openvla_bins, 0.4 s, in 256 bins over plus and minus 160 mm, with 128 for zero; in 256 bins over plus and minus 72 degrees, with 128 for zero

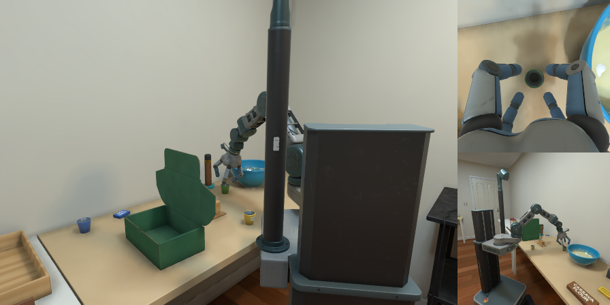R -14 130 1434, -25 82 52, 95 31 -4, 69, tips 0 -44 157, 44 0 157, 0 44 157, -44 0 157. Base. Camera 504, 0 -98 -20

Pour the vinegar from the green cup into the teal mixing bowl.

126 134 132 128 128 128 110 128 128 128 128 128 128 128 128 128 128 128 128 128 128 128
